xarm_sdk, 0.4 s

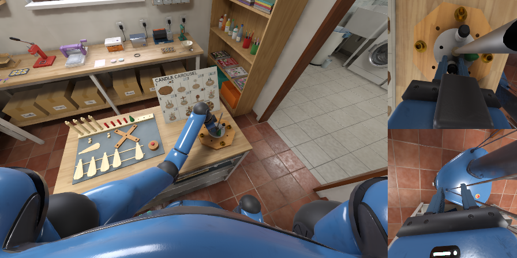R 83 -216 697, -34 1 -94, -58 79 22, 40. L 574 -102 846, 19 -36 -91, -93 -36 -6, 25. Base. Camera 103 2 1498, 58 2 -82, 3 -100 0
right.set_servo_cartesian([83.3, -216.0, 696.7, 167.1, -15.2, -140.1])
right.set_gripper_position(361)
left.set_servo_cartesian([574.5, -101.7, 845.8, -176.4, -23.8, -70.6])
left.set_gripper_position(229)
base.move(0.0, 0.0, 0.0)

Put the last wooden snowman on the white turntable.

left.set_servo_cartesian([568.7, -103.7, 845.4, -176.3, -23.4, -63.0])
left.set_gripper_position(4)
base.move(-0.1, 0.1, 0.0)
